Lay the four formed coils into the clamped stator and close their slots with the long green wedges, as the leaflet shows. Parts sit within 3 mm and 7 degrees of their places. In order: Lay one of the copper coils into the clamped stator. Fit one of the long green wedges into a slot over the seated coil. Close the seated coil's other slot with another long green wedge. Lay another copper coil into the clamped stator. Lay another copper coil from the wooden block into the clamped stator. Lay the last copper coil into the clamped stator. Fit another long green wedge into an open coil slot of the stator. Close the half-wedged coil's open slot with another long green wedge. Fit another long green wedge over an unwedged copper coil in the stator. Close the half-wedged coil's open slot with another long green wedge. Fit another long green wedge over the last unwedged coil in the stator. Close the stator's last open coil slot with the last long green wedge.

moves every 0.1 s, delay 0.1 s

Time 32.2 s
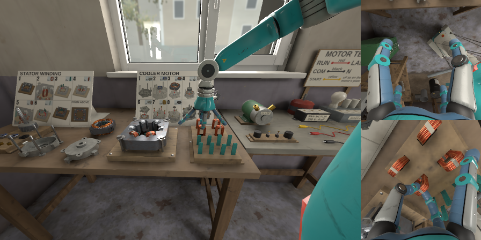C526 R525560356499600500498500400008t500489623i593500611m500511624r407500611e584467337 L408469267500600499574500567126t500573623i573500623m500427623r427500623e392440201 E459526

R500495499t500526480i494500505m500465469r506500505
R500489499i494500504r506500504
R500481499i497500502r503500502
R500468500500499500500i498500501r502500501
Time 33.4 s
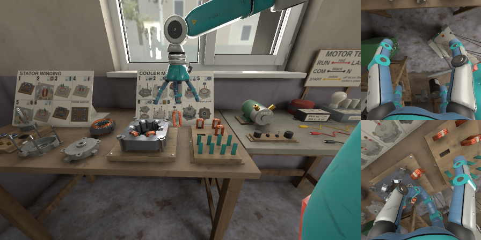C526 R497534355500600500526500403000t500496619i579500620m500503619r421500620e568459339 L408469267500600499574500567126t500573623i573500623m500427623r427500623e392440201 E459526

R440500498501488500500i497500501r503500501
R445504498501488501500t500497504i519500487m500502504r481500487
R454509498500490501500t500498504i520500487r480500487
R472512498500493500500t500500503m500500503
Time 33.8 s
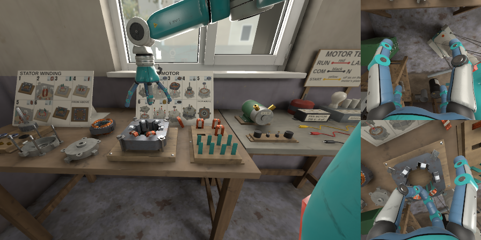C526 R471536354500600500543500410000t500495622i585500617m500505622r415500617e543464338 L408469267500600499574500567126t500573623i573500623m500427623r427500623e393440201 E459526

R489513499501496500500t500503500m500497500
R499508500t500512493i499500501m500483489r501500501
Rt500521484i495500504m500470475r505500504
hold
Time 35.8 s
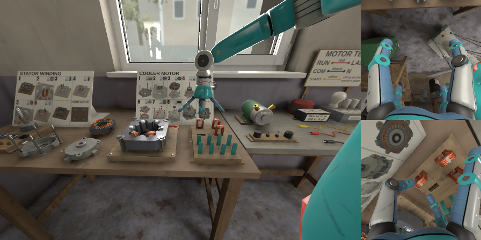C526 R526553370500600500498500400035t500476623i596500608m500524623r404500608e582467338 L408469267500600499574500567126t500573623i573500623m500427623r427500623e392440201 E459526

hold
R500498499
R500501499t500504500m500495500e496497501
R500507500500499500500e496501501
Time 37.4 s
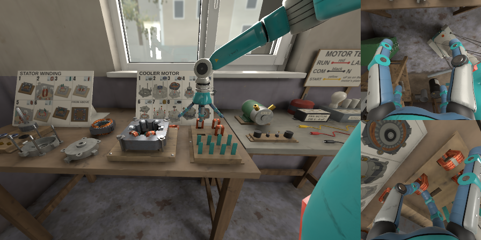C526 R525559370500600500498500400008t500488623i596500609m500510623r404500609e580470339 L408469267500600499574500567126t500573623i573500623m500427623r427500623e392440201 E459526

R500474499500499500500t500525481i493500505m500467471r507500505
R500459499500497500500i494500505m500467471r506500505
R492451497500494500500i495500504r505500504
R475452492500490500500i494500504r506500504
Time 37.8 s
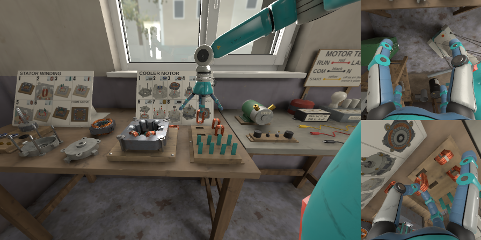C526 R525546370500600500501500400006t500489622i589500614m500509622r411500614e582465338 L408469267500600499574500567126t500573623i573500623m500427623r427500623e392440201 E459526

R458463488500487500500
R446481484500486500500
R440495483500487500500i496500502r504500502e451502508
R438499482500487500500i496500502r504500502
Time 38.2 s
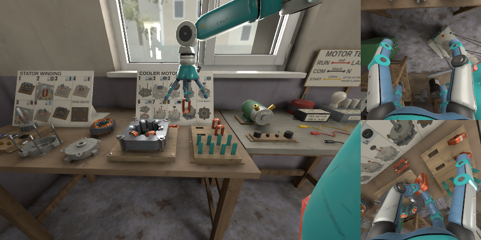C526 R506534365500600500520500402006t500489622i583500618m500509622r417500618e574461339 L408469267500600499574500567126t500573623i573500623m500427623r427500623e392440201 E459526

R438498482500487501500i496500502r504500502
R438498481500487501500i496500502r504500502
R442503483500488500500
R452513486500490500500i496500502r504500502
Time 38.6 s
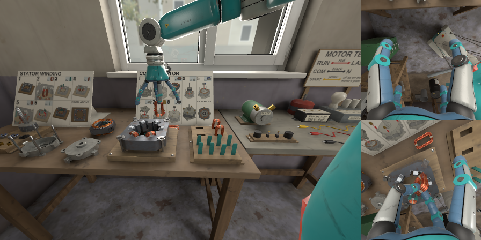C526 R478535357500600500539500408006t500489622i579500620m500509622r421500620e550464340 L408469267500600499574500567126t500573623i573500623m500427623r427500623e392440201 E459526

R467519490500492500500
R485519495
R497513498501498501500
R501505499
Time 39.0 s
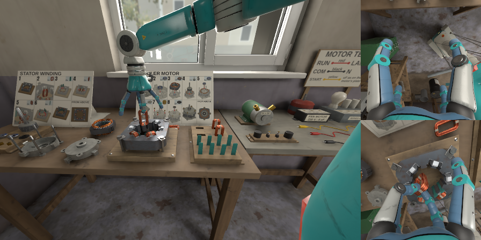C526 R466543353500600499548499412006t500489622i576500622m500509622r424500622e534471336 L408469267500600499574500567126t500573623i573500623m500427623r427500623e392440201 E459526

hold
hold
hold
hold
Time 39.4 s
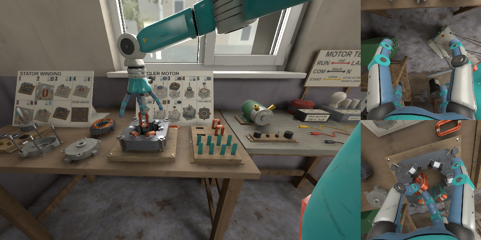C526 R466544353500600500548500412006t500489622i576500622m500509622r424500622e534471336 L408469267500600499574500567126t500573623i573500623m500427623r427500623e392440201 E459526

hold
R501498499
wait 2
R501505500
R501512500499500499500
R501518500
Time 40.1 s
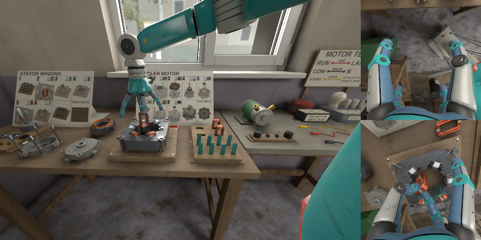C526 R466545353500600500548500412006t500489622i576500622m500509622r424500622e534472336 L408469267500600499574500567126t500573623i573500623m500427623r427500623e392440201 E459526

R499520501499500500500
R498516505
R497509507
R497503507
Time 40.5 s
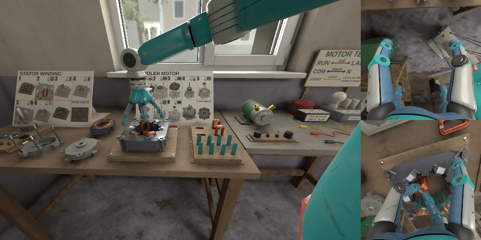C526 R466553354501600498548498412006t500489622i576500622m500509622r424500622e532478335 L408469267500600499574500567126t500573623i573500623m500427623r427500623e392440201 E459526

R497500507
R497498507
R497498507
R497498506
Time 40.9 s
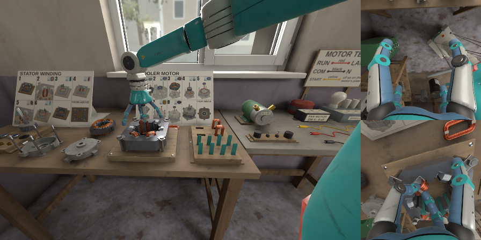C526 R464555358500600498548498412006t500489622i576500622m500509622r424500622e528480333 L408469267500600499574500567126t500573623i573500623m500427623r427500623e392440201 E459526

R498498505
R499498503
hold
hold
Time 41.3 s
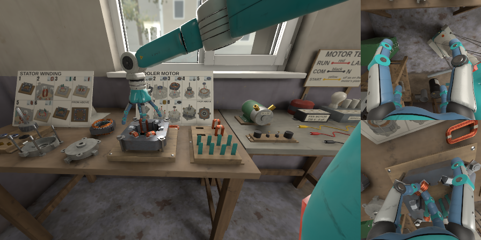C526 R463555360500600498548498412006t500489622i576500622m500509622r424500622e526481332 L408469267500600499574500567126t500573623i573500623m500427623r427500623e392440201 E459526

hold
R501499500500500499500t500513492m500481488
Rt500501500m500499500
R501496500t500498500m500501500
R501492500t500497500m500502500
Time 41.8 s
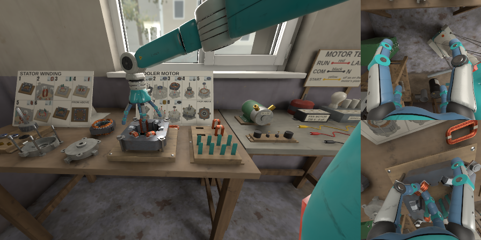C526 R463555360501600498548498412008t500489622i576500622m500510623r424500622e525481332 L408469267500600499574500567126t500573623i573500623m500427623r427500623e392440201 E459526

R501487499t500497499m500502499
R502483498500501501500t500494500i506500497m500507499r494500497
R513478494500504501500t500496501i512500493m500507500r488500493
R526476489500507500500t500497501i513500492r487500492
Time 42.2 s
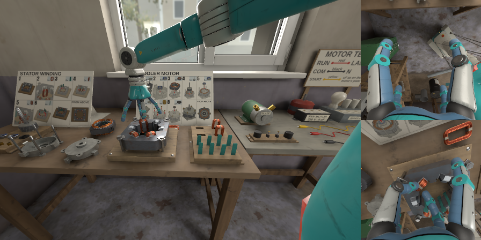C526 R463551360501600498548498412015t500485622i576500622m500513623r424500622e527478333 L408469267500600499574500567126t500573623i573500623m500427623r427500623e392440201 E459526

R542484483500510500500i511500493r489500493
R553495478500513500500t500499500i510500493r490500493
R559501476500515500500i508500494m500501500r492500494e559482509 Le500501500
R561502475500516500500
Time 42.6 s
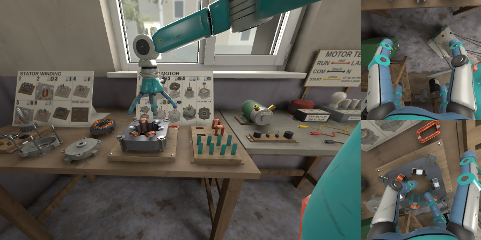C526 R480544354500600499534499406024t500482623i591500613m500518623r409500613e547469340 L408469267500600499574500567126t500573623i573500623m500427623r427500623e392440201 E459526

R561501474500516500500
R560502474500515500500
R555507476500514500500i501500499r499500499
R547514480499512500500
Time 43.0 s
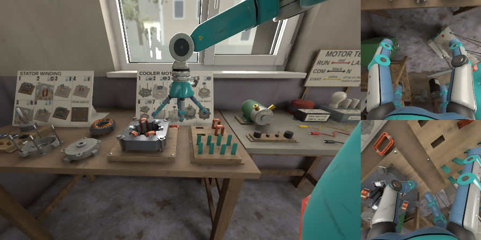C526 R509546342499600500508500400025t500481623i596500609m500519623r404500609e578462338 L408469267500600499574500567126t500573623i573500623m500427623r427500623e392440201 E459526

R530517487499508499500
R513516494500504499500
R503510498
hold
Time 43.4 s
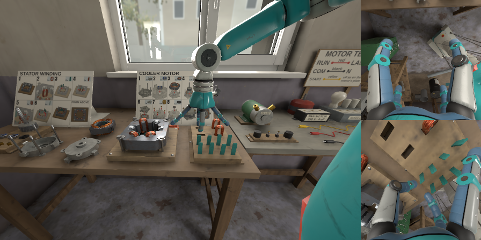C526 R520553338500600500498500400025t500481623i595500610m500519623r405500610e584464337 L408469267500600499574500567126t500573623i573500623m500427623r427500623e392440201 E459526

R500499500500500500500
hold
hold
hold
hold
